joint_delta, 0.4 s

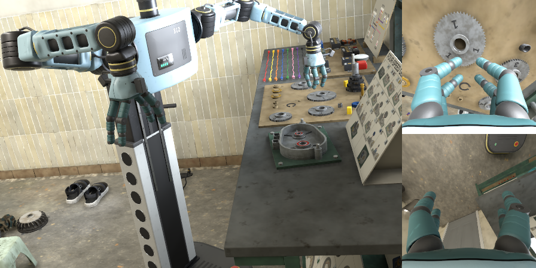R joints 7 108 2 106 -70 93 106, 388 -439 314, 0 0 -100, 0 100 0, 112, tips 19 -66 131, 19 66 131, -19 66 131, -19 -66 131. L joints 73 98 -96 87 -86 67 -48, 328 596 81, 0 0 -100, 81 -58 0, 23, tips 18 20 131, 19 -20 131, -19 -19 131, -19 19 131. Torso joints 780. Base. Camera 1164 -1086 677, -62 69 -37, 77 61 -16

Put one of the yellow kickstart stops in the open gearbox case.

R503499497500499501499500 L500501500502499500501499t500500500i500500500m500499500r500500500 B524604500
